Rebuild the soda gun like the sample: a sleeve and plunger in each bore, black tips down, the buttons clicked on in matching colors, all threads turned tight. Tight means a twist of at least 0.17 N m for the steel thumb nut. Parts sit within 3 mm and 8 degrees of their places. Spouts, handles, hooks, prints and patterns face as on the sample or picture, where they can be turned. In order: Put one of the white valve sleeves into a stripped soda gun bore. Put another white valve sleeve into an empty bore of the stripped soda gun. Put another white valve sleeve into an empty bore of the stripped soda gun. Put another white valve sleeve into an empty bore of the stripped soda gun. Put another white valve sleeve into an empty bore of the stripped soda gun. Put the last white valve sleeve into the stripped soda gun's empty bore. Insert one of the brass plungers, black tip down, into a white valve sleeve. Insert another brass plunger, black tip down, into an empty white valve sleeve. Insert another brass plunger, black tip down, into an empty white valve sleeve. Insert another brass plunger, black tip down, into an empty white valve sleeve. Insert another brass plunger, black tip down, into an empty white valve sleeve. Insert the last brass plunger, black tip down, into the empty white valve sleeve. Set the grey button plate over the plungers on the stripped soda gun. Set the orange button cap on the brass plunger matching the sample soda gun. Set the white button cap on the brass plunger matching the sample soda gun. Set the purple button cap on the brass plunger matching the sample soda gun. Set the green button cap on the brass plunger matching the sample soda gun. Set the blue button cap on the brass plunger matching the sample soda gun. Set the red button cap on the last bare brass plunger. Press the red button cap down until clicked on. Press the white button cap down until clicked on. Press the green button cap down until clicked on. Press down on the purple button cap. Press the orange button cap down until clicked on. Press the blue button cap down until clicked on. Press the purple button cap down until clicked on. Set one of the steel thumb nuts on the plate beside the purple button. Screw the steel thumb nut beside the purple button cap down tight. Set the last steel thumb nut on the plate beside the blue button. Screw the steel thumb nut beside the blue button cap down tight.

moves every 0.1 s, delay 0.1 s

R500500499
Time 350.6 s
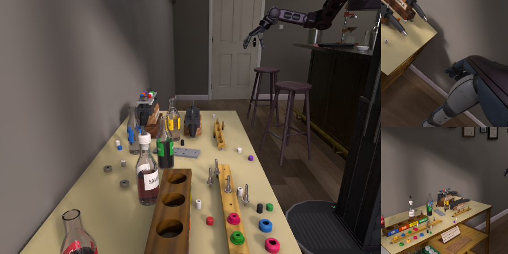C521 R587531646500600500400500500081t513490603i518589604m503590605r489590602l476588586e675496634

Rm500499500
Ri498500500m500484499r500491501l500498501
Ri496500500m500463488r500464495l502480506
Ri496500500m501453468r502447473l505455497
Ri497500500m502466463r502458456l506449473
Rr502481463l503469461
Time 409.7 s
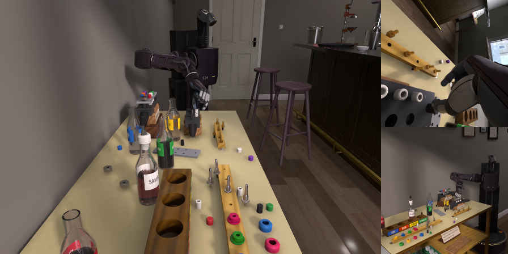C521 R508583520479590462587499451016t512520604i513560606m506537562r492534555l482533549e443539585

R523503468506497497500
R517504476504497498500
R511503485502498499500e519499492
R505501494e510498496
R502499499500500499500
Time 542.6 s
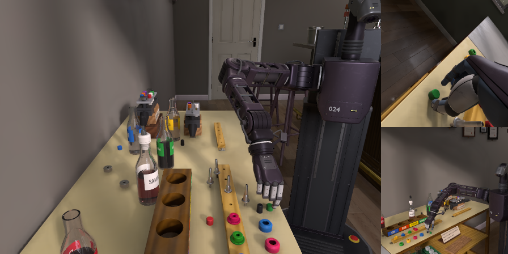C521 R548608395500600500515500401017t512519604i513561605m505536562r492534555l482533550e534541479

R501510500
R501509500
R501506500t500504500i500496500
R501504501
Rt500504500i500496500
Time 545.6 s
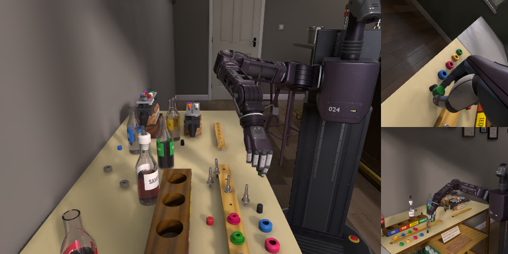C521 R543593405500600500512500401005t513527604i513552605m506537556r492535550l482534545e531535492

Rl500499500
Rm500500501r500500501
Ri500496499l500500501 B499500501
B494498503
B487496507
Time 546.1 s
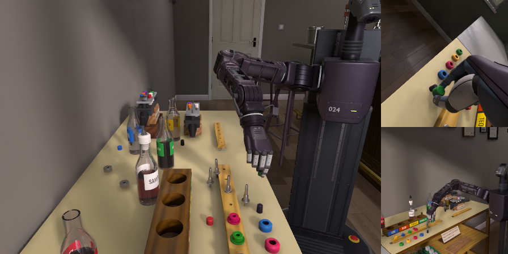C521 R543593404500600500513500401006t513526604i513552605m506537557r492535550l482534545e531535493

B480494510
B473492513
B467490516
B461488520
B456487523
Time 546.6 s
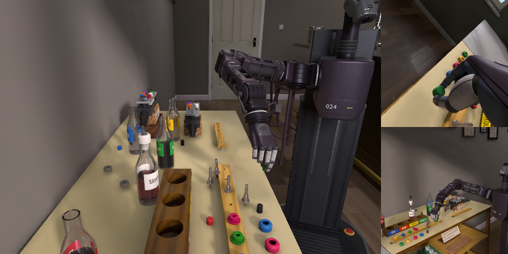C521 R550593414500600500517500402006t513526604i513552605m506537557r492535550l482534546e533535503

B451485525
B447483527
B443482529
B439481531
B437480532
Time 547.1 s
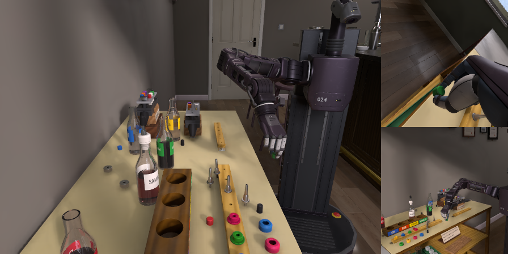C521 R562593435500600500527500404006t513526604i513552605m506537557r492535550l482534546e537535522

B434479533
B432478534
B433478534
B433478534
B432478535
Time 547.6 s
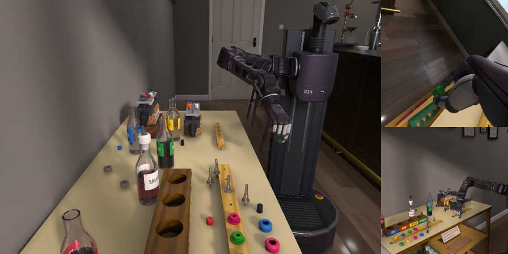C521 R574592463500600500539500408006t513526604i513552605m506537557r492535550l482534546e538535546

B434479534
B435480533
B439481531
B442482529
B446483527
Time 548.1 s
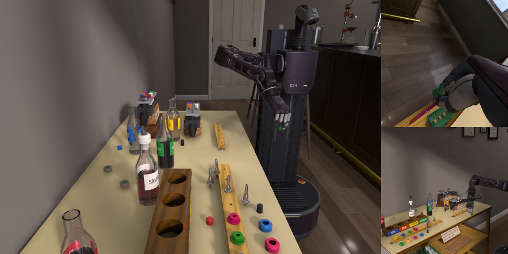C521 R583592491500600500551500414006t513526604i513552605m506537557r492535550l482534546e536535568

B450484526
B454486524
B460488520
B466490517
B472491514
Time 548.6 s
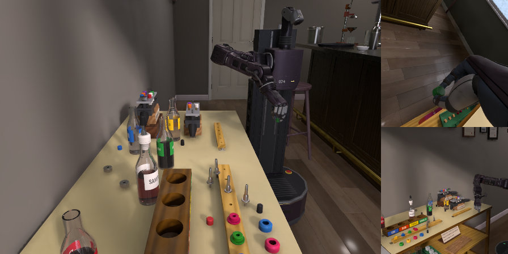C521 R586592512500600500558500419006t513526604i513552605m506537557r492535550l482534546e534535584

B478493511
B485496508
B492498504
B497498502
B497494503
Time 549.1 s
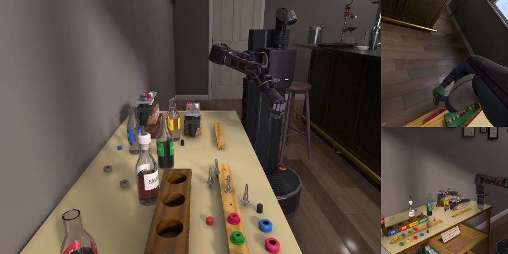C521 R587592519500600500561500421006t513526604i513552605m506537557r492535550l482534546e532535588

B493488507
B489480511
B484473515
B481467519
B478461522
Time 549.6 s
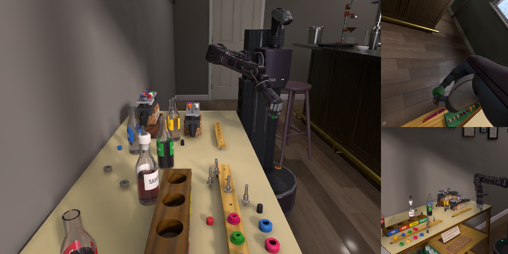C521 R582593521500600500564500423006t513526604i513552605m506537557r492535550l482534546e523535589

B475455525
B473451527
B471447529
B469444532
B468441534
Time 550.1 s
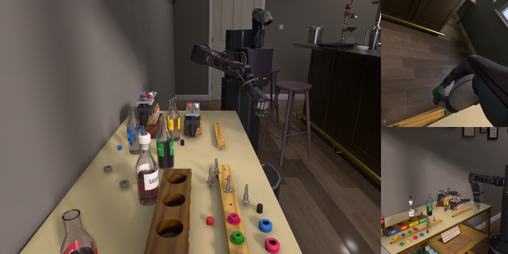C521 R569593528500600500571500430006t513526604i513552605m506537557r492535550l482534546e502535589

B467439534
B466438534
B466438535
B467439534
B468441532
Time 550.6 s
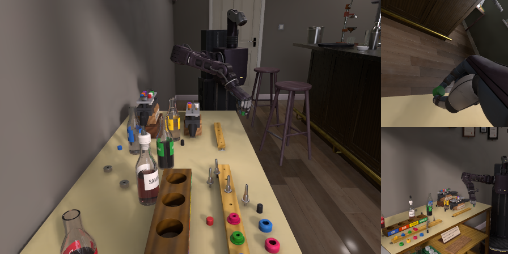C521 R551592534500600500580500440006t513526604i513552605m506537557r492535550l482534546e477535585

B468442532
B470446530
B473451528
B475455526
B478460523
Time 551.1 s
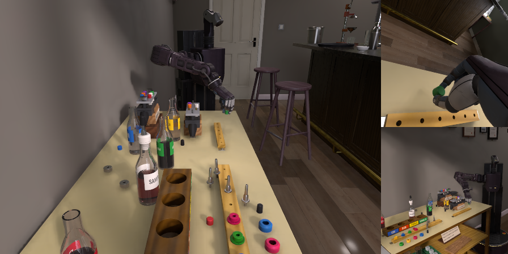C521 R534592537500600500586500449006t513526604i513552605m506537557r492535550l482534546e456535580

B481466519
B484472515
B488479512
B492486508
Rt499503499 B496493504
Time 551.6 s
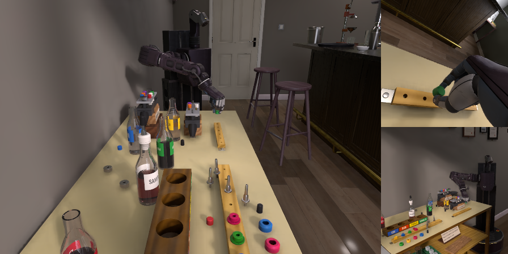C521 R525592538500600500589500455006t513526604i513552605m506537557r492535550l482534546e446535577

hold
hold
R498489501
R492477502500501500500
R479470505500503500500
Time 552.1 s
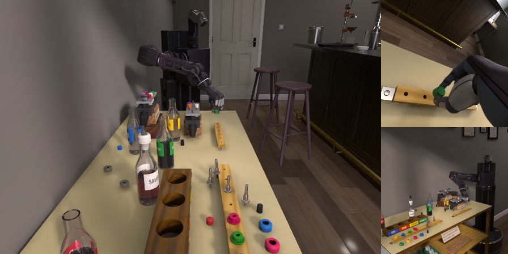C521 R525589538500600500589500455006t511526604i513552605m506537557r492535550l482534546e444534577

R467469507500504500500
R458473509500504500500t502504499i501495498
R457482509500503501500t502505499i501494498
R468497507500502501500t501507499i501494498m500500499r499500499
R483509504t501508498i501493498l500500499
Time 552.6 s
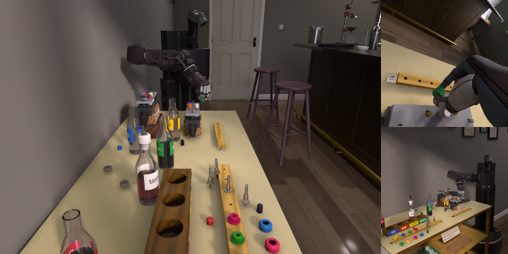C521 R506577541500600499586499449006t513526604i513551605m506537557r492535550l482534546e427536586

R495509502501501501500t501507499i501494499m500500498r500500498
Rt500504499i500497499m500500499r500500499
Rm500500501r500500501l501500500
R500500501l501500501
Ri501495499
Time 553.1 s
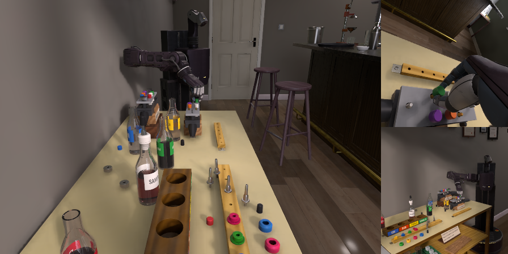C521 R503580542500600500586500449006t512526604i513552605m506537556r491535550l482534545e425537586

R499502500498500499500
R499503500497500498500t501505499
R499504500
R501505500
R501507501
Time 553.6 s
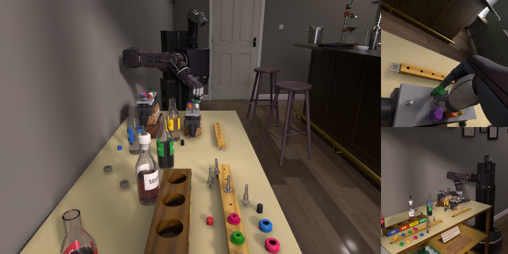C521 R503581542501600498586498449006t513526604i513552605m506537556r491535550l482534546e424539587

R501508501
R500505501
hold
Ri501494498
Rt501506498i501493498m500500499r500500499l500500499
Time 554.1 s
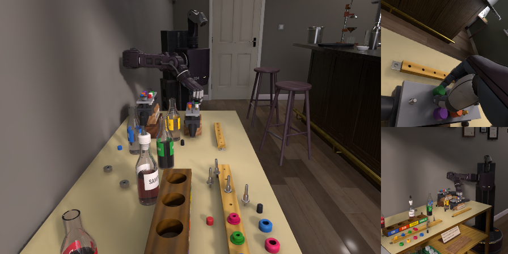C521 R503584542501600498586498449005t513527604i513552605m506537556r491535550l482534546e424539587

Rt500503499i500496499
Rt500501500i500499500m499500500l501500500
R501499501t500499500i500501500m500500501r500500501l500500501
Rt500497500i500503500
Rt500495500i500505500
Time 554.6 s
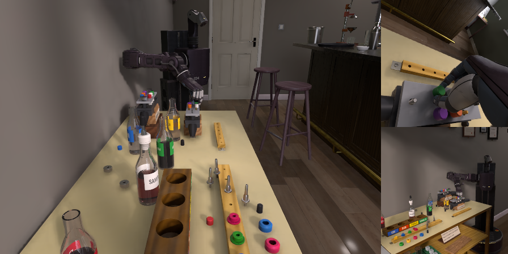C521 R503584542501600498586498449007t512525604i513553605m505537556r492535550l482534546e424539587

hold
Rt500498500m500500502r500500501l500500501
R500498501t500499500m500499504r500499503l501499502
R500493501m500500504r500498503l501499502
R501487501t500497500i499503500m499500503r500499503l501499502
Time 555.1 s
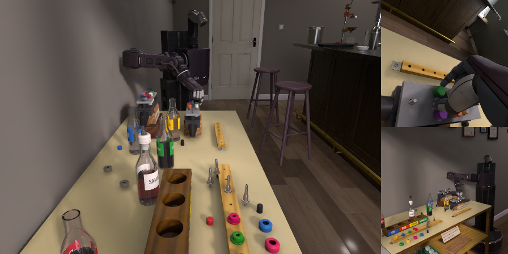C521 R503583542501600498586498449013t512521604i513557606m506536559r492535553l482533547e424539587

R501479501
R501471501500501500500m500500501l500500501
R501460501500504499500m500500501r500500501l500500501
R500450501501508497500l500500501e502483503
R500445501501513496500
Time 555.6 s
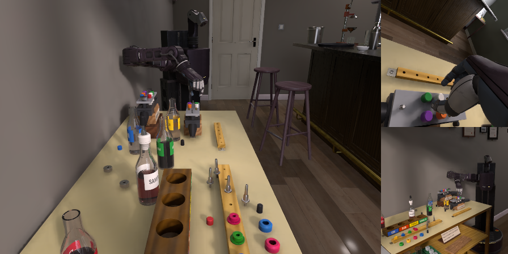C521 R503568542503600498584497445017t512519604i512560606m505537562r492534555l482533549e425534588

R499445500501515496500
R494449494501516495500
R486454487502516495500
R476470476502516495500
R468488467501516495500e496500503
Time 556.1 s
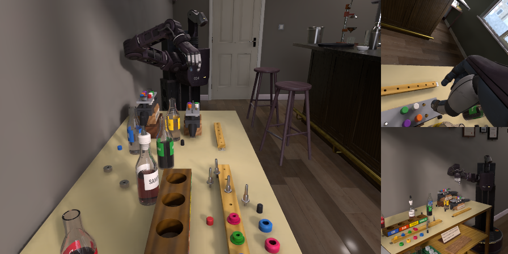C521 R499541537511599499565492424018t512518604i512560606m505537562r492534555l482533550e427527589

R464503462501516495500e493505503
R464510462501516496500
R465514463501516496500
R465514463500516496500
R463515463500517495500
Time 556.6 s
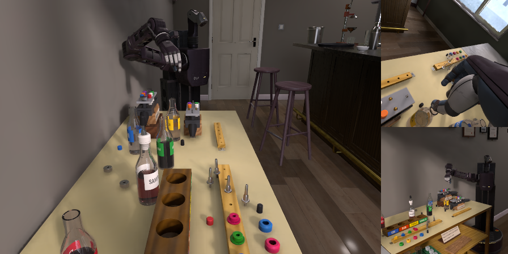C521 R480544517520598497539490408018t512518604i512560606m505537562r492534555l482533550e425530589

R461515464501517495500
R460515468501516496500
R459516472500516496500e501504498
R455518476500517495500e499505499
R454518480501516495500
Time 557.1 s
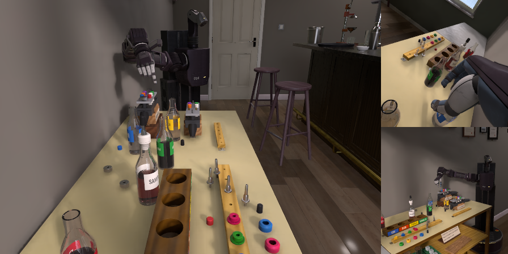C521 R458553499527596492509490401018t512518604i512560606m505537562r492534555l482533550e425533587

R452519483501516496500
R453520485501516496500
R456526488501517495500
R462532489500517495500
R471541492501516496500
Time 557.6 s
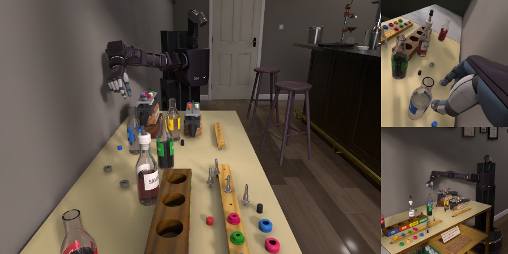C521 R434565490533593486478493403018t512518604i512560606m505537562r492534555l482533550e426539586

R480548495501516496500
R490551499501516496500
R496553501501516495500
R500553502501514496500
R501551502501510497500
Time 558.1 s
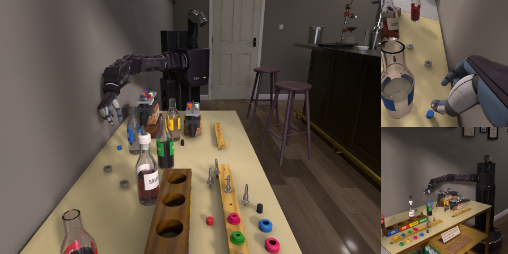C521 R426592488536591478450498413018t512518604i512560606m505537562r492534555l482533550e424548586

R502542501500506498500
R501528501
R501513502
R501503502
hold
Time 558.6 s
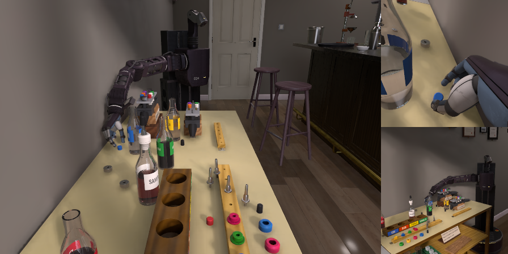C521 R426608488536590475444500417018t512518604i512560606m505537562r492534555l482533550e426553584

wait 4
R501498502
hold
R501499502
hold
R501500502
R501505502
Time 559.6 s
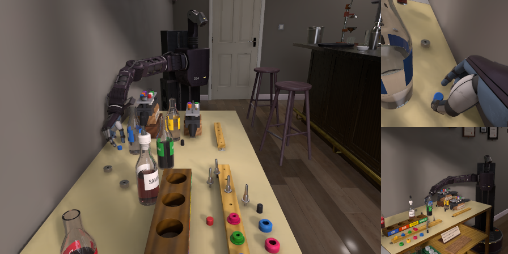C521 R426608488536590475444500417018t512518604i512560606m505537562r492534555l482533550e426553584

R501509502
R501509502
R501506502t500505500i500494500
R501503501
Ri500494500
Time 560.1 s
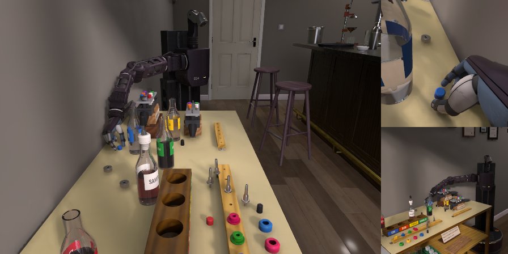C521 R426612488536590475444500417012t512522604i512556606m505537562r492534555l482533550e427555584

R501500502t500504500i500493500
Ri501494500
Rt500503500i501493499
Ri501496499
Rt501507498i501492497m500500499r500500499l500500499
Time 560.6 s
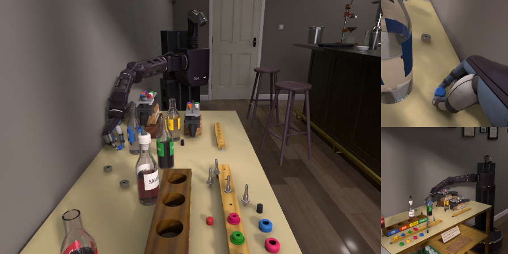C521 R426612488536590475444500417007t512524605i513551606m505537562r492534555l482533550e427555584

Rt501512497i502488496m500500497r500500497l501500498
Rt502512496
Rt501513496i502488496m500500497l501500498
Rm500500497r500500498l501500498
Rr500500498
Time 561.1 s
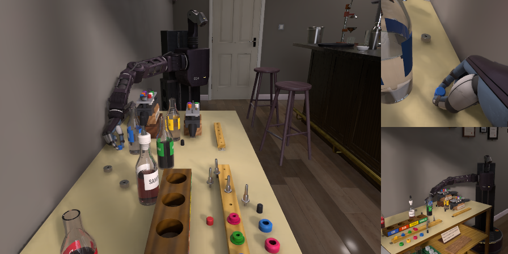C521 R426612488536590475444500417005t513525604i513550606m505537557r492534551l483533546e427555584

Rm500500497r500500498l500500498
hold
Rm500500498r500500498l500500498
Rm500500498r500500498l500501498
R501498501
R501493501t501511497m500501498r500501498
R501487502t501510497i501489496l500501499
R501479502
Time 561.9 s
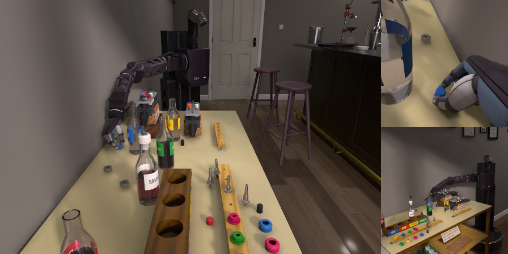C521 R426611488536590475444500417006t513525604i513550606m505538553r492534548l482534543e427554584

R501471502500499500500r499501499
R502460502500496500500i502490497l500501500
R502452502500493500500
R503448502500491500500
R505447503500490500500
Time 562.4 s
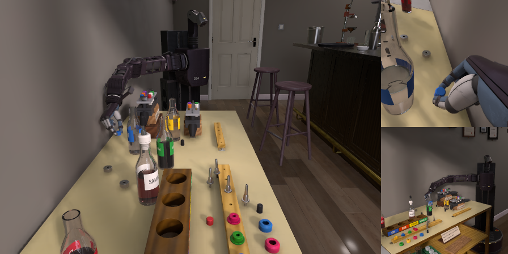C521 R426591488538590478450500413006t513525604i514550606m505538553r491535547l482535543e424548586

R509449505500489500500
R514450507500489501500
R519452509500489501500e504481501
R523454511500489500500
R526456513500490499500
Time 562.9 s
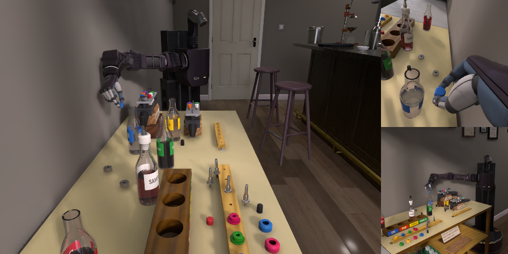C521 R433565491541590486468500405006t513525604i514550606m505538553r491535547l482535543e425538586

R527459513500490500500
R522467511500492500500
R516476508500494500500
R508488505
R503497502500499500500
